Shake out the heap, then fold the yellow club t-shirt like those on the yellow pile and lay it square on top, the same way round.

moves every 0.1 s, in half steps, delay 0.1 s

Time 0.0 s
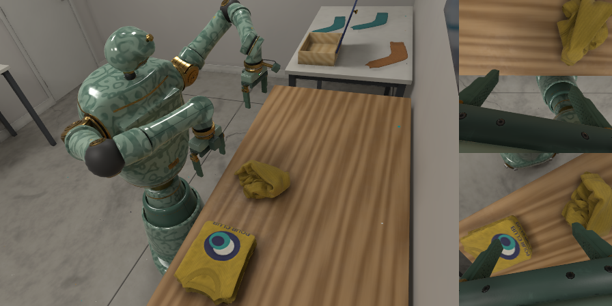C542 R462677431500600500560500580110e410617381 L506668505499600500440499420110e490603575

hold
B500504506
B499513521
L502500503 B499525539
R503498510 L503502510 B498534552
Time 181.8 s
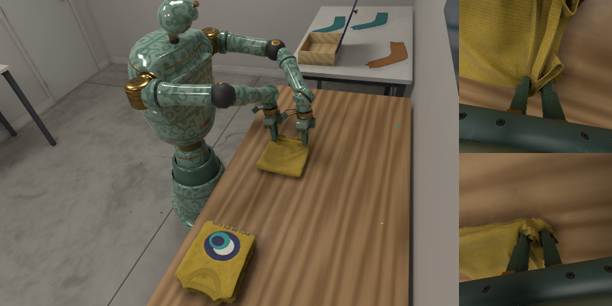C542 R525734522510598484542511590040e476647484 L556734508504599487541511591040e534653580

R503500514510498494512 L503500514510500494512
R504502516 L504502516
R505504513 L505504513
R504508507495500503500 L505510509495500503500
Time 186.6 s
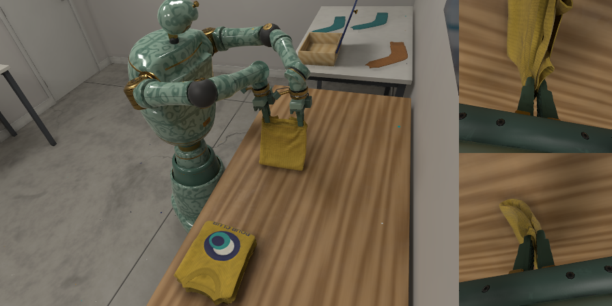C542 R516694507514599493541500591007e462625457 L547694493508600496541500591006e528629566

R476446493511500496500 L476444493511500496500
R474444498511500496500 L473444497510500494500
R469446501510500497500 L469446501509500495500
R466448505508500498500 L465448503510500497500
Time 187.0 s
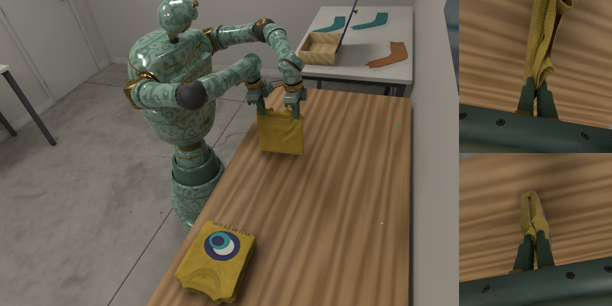C542 R510681505519598503540490591007e453620448 L541681491512599505540491591006e521619560

R465454508508498498500 L464452506510500497500
R466458510508498498500 L465458508507500496500
R473468508505500497500 L470468508505500497500
R479478507503500498500 L479478507504498500500
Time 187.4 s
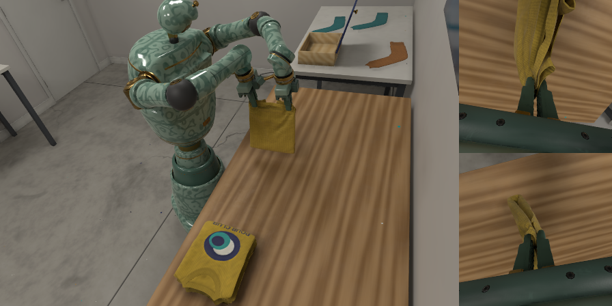C542 R503672506521597508539484591007e448617444 L534672493515598510540484590006e518612559

L490488506
R497496502
hold
hold
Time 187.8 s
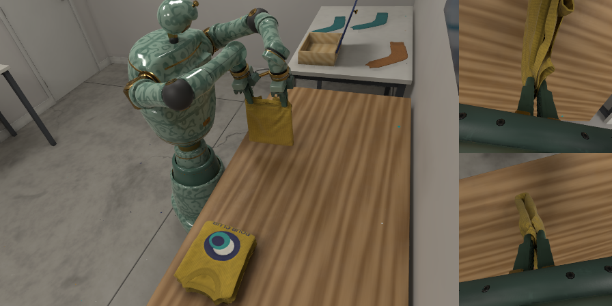C542 R501670507521597509539483591007e448616444 L532670493515598512539483590006e517611559

hold
hold
hold
hold
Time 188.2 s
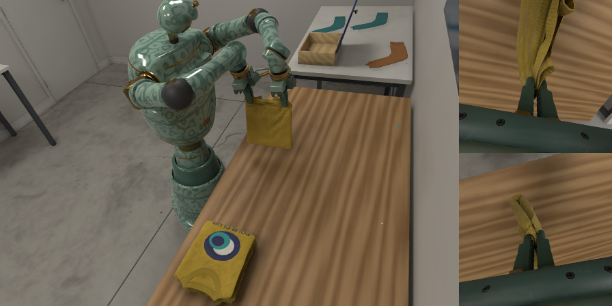C542 R501670507521597509539483591007e448616444 L532670493515598512539483590006e517611559

hold
hold
hold
hold
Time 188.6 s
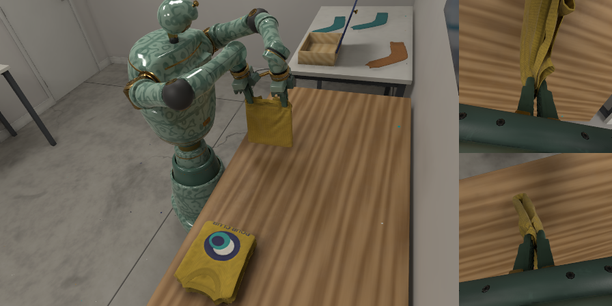C542 R501670507521597509539483591007e448616444 L532670493515598512539483590006e517611559

hold
hold
hold
hold
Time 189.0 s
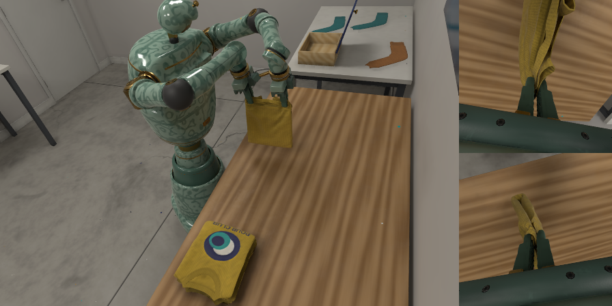C542 R501670507521597509539483591007e448616444 L532670493515598512539483590006e517611559

hold
hold
hold
hold
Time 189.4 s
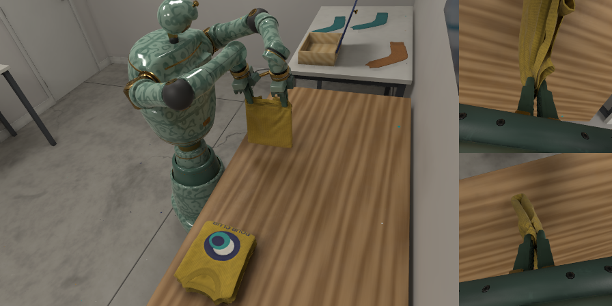C542 R501670507521597509539483591007e448616444 L532670493515598512539483590006e517611559

hold
hold
hold
hold
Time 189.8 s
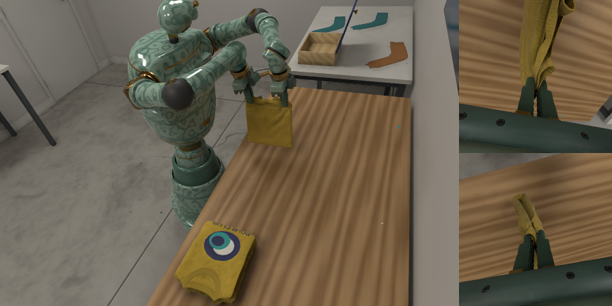C542 R501670507521597509539483591007e448616444 L532670493515598512539483590006e517611559

hold
hold
hold
hold
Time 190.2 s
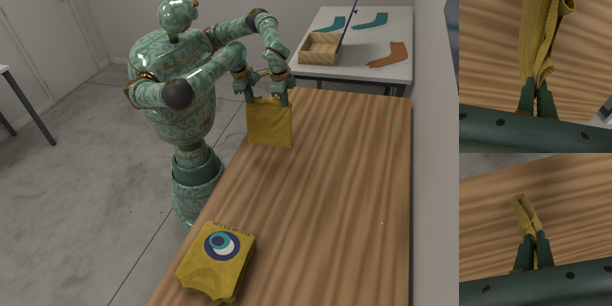C542 R501670507521597509539483591007e448616444 L532670493515598512539483590006e517611559

hold
hold
hold
hold
hold
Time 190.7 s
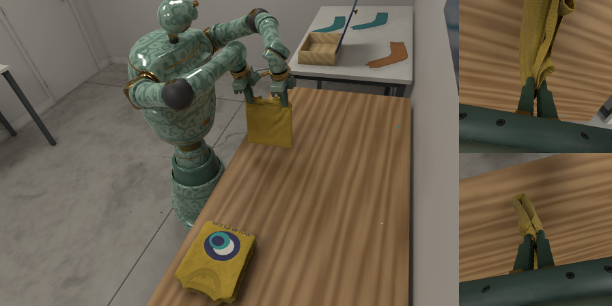C542 R501670507521597509539483591007e448616444 L532670493515598512539483590006e517611559

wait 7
B500496500
B501488500
R499500498502500499500 B503479500
R497500495 B504471500
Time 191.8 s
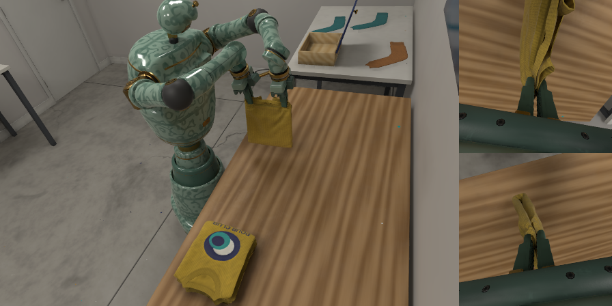C542 R501670506521597509539484591007e447616442 L532670492514598512539483590006e516611557

B504464500
B504457500
L497498499 B505451500
B506445500
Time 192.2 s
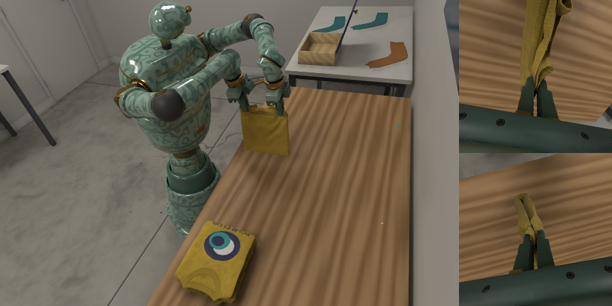C542 R495670492522597509539483591007e440617428 L526670478514598512539483590006e510611544

B507442500
B507438500
B507436500
B507435500
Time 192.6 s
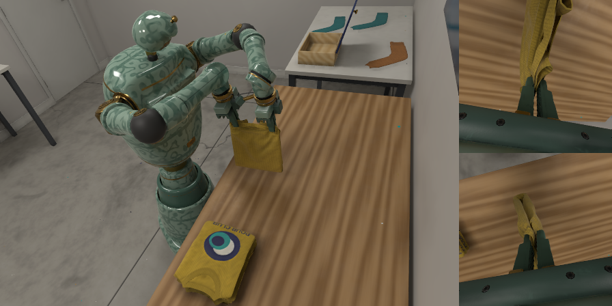C542 R484670469522597509539483591007e430617405 L515670455514598512539483590006e500611521

B507436499
B507439499
B507440500
B506444500
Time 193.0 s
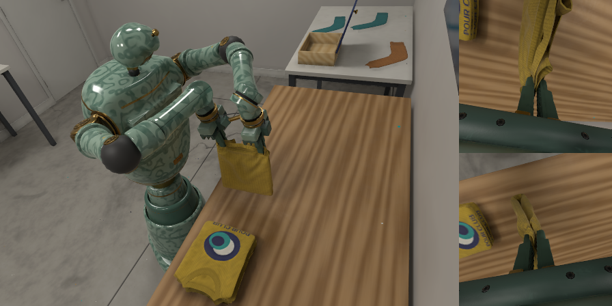C542 R473670443522597509539483590007e419617380 L504670429515598512540483590006e488611495

R498498501 B505449500
B505454500
B505461500
B504468500
